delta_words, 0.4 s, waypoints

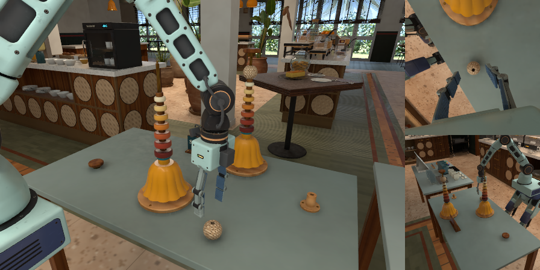R 18 412 555, -4 100 4, 64 0 77, 74. Base. Camera 524, 0 38 93, 100 0 0

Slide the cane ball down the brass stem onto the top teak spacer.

R right 8 down 21 near 6 tipright 1 B500500501
